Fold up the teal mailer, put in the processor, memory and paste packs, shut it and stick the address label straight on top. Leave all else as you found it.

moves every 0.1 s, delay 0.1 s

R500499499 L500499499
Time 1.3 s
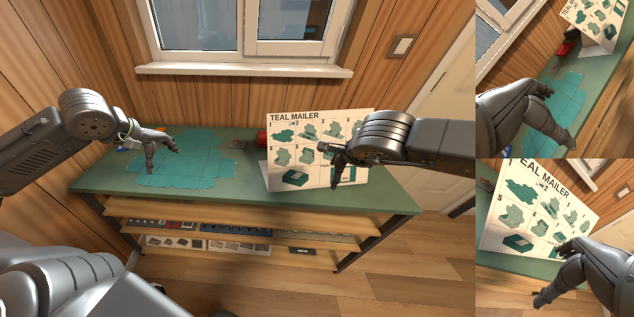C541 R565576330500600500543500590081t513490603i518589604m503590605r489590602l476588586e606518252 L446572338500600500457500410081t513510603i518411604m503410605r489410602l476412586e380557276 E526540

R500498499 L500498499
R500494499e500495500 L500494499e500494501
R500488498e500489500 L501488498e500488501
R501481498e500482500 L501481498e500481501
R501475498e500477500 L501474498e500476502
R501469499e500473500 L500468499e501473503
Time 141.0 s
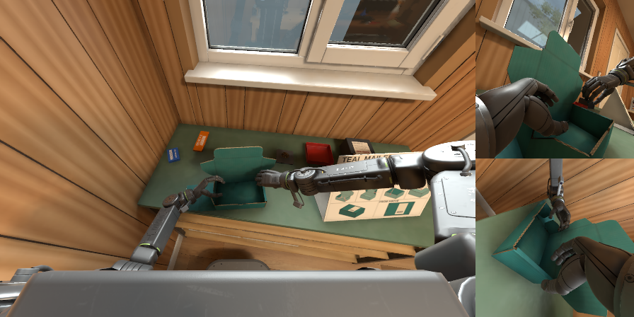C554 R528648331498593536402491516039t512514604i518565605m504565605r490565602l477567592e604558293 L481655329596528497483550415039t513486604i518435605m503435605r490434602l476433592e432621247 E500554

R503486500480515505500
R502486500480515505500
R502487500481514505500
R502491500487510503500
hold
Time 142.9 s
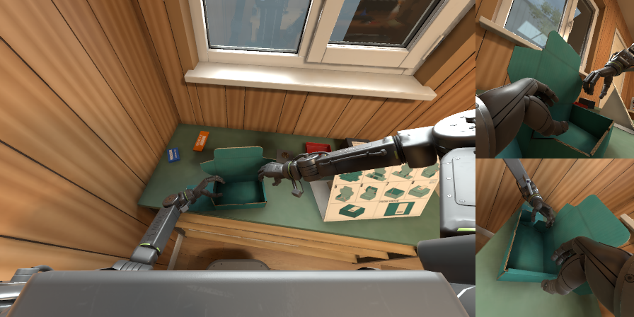C554 R528643330495600507410493544039t512514604i518565605m504565605r490565602l477567592e601548297 L481656329596529497483550415039t513486604i518435605m503435605r490434602l476433592e432621247 E500554

R469509494499524503500e495540498
R468511494499525503500 Ll496503500
R468515494498525502500
R473527495496521499500
R478540497493516496500
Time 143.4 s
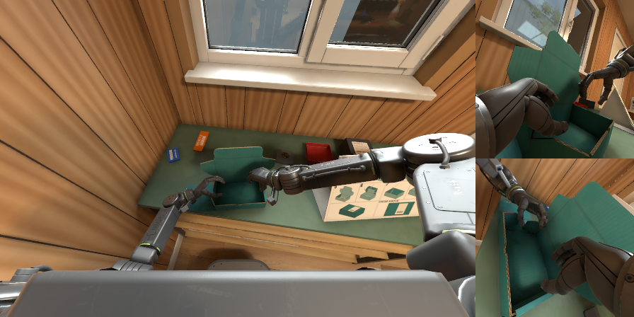C554 R516647328494600506429492570039t512514604i518565605m504565605r490565602l477567592e598562298 L481656329596529497483550415039t513486604i518435605m503435605r490434602l476433592e432621247 E500554

R486549499491510493500
R492551500490505492500e464521513
R496543500492502493500e469515511
R498534500495501495500
R499525500 Ll496502500
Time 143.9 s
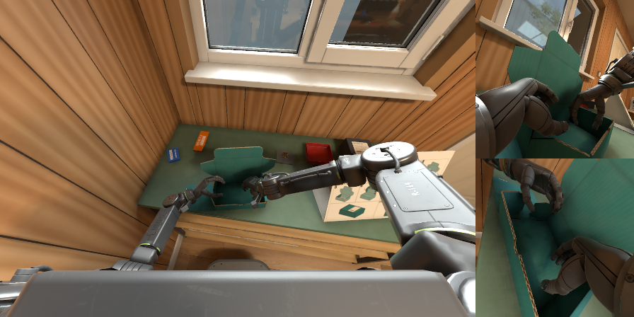C554 R512665327503600494437506578039t512514604i518565605m504565605r490565602l477567592e585573302 L482656329596529497483550415039t513486604i518435605m503435605r490434602l476433592e432621247 E500554

R500520499499500499500 L500502499
R500516499
R500513500
hold
hold
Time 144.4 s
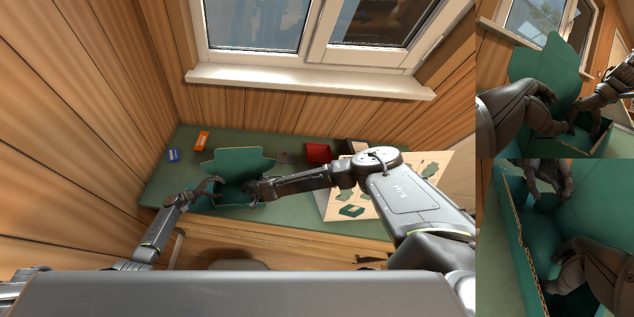C554 R512671328504600494437507578036t512514604i518563604m504562604r490565602l477567592e581578302 L482656329596528497483550415039t513486604i518435605m503435605r490434602l476433592e432621248 E500554

R502509498i499503501m500504501
Ri499504502
Rm500505502
Ri500505502m500506502
Ri500506502 Lt500503500i500497500m500497500r500497500l497499500
Rm500506502 L502501501t500504500i500496500m500496500r500496500l497497500
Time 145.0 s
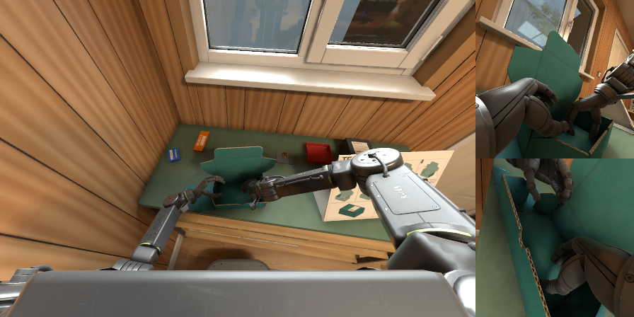C554 R511671328503600494437506578037t512514604i517562605m503563605r490565602l477567592e582578302 L482656329596528497483550415039t513487604i518435605m503435605r490434602l476433592e432621249 E500554

Ri500507502 L504499501r500497500
Rm500506502 L504494501l497499500
Ri500508501 L503488501499500500500l498501501
Ri500509501m500506502 L498481500499499503500
L492477499498498506500l503499500
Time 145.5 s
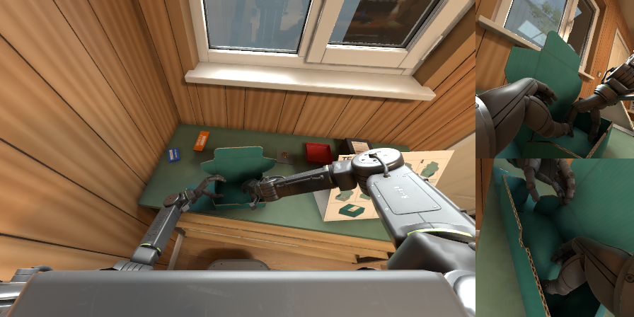C554 R511671328503600495437506578037t512514604i517562605m504564605r490565602l477567592e582578302 L483654329596529497483549414047t512490604i518431605m503431605r490431602l473430592e432621246 E500554

Ri500510501m499507502 L485480498498496512500
L480486497497495517500
Ri501511500 L478491496497494520500
L477493496496493522500
L477494497496492523500e453480487
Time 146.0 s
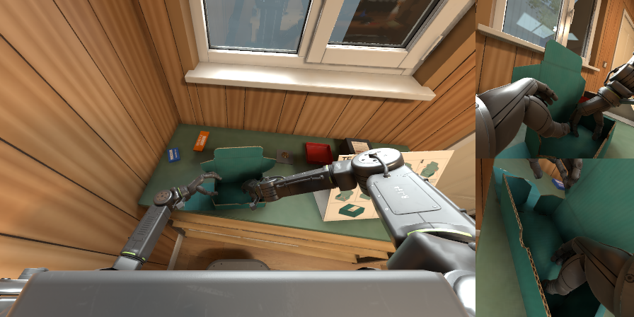C554 R512671328503600495437506578037t512514604i517563605m503565605r490565602l477567592e582578302 L477648328590544500479543412047t512490604i518431605m503431605r490431602l477429592e422619240 E500554

Ri501511501 L478495496496492523500e451475493
Ri501512501 L478495496497493523500
L478494496497493523500
L479494497497493523500
Ri501513501 L479494497497493523500
